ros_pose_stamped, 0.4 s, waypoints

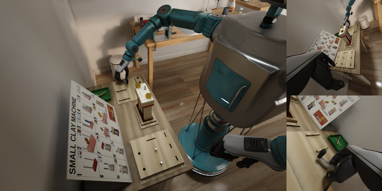R 542 -434 38, 0 0 -100, 96 29 0, 30, tips 15 24 124, 24 68 125, 6 70 125. L 400 280 253, 0 0 -100, -69 72 0, 35, tips 15 -12 125, 15 -81 126, 7 -43 74. Base. Camera 658 340 667, -22 -65 -72, -94 35 -3
right_pose: {position: {x: 0.5424, y: -0.4338, z: 0.0381}, orientation: {x: -0.597, y: -0.802, z: -0.002, w: 0.001}}
right_gripper: {position: 0.0298}
right_thumb: {thumb_x: 0.0151, thumb_y: 0.0242, thumb_z: 0.1241}
right_index: {index_x: 0.0239, index_y: 0.0676, index_z: 0.1255}
right_middle: {middle_x: 0.0061, middle_y: 0.0705, middle_z: 0.1250}
left_pose: {position: {x: 0.4001, y: 0.2803, z: 0.2530}, orientation: {x: 0.373, y: -0.928, z: 0.000, w: 0.000}}
left_gripper: {position: 0.0353}
left_thumb: {thumb_x: 0.0147, thumb_y: -0.0122, thumb_z: 0.1246}
left_index: {index_x: 0.0153, index_y: -0.0814, index_z: 0.1258}
left_middle: {middle_x: 0.0066, middle_y: -0.0434, middle_z: 0.0739}
base: {forward: 0.0000, left: 0.0000, turn_left: 0.000}

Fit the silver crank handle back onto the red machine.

right_pose: {position: {x: 0.5424, y: -0.4338, z: 0.0311}, orientation: {x: -0.597, y: -0.802, z: -0.002, w: 0.000}}
right_gripper: {position: 0.0250}
right_thumb: {thumb_x: 0.0152, thumb_y: 0.0261, thumb_z: 0.1240}
right_index: {index_x: 0.0237, index_y: 0.0656, index_z: 0.1253}
right_middle: {middle_x: 0.0064, middle_y: 0.0676, middle_z: 0.1248}
left_pose: {position: {x: 0.4004, y: 0.2801, z: 0.2529}, orientation: {x: 0.373, y: -0.928, z: 0.000, w: 0.000}}
left_gripper: {position: 0.0355}
left_thumb: {thumb_x: 0.0149, thumb_y: -0.0122, thumb_z: 0.1246}
left_index: {index_x: 0.0153, index_y: -0.0817, index_z: 0.1258}
left_middle: {middle_x: 0.0066, middle_y: -0.0434, middle_z: 0.0740}
base: {forward: -0.0001, left: 0.0001, turn_left: 0.000}
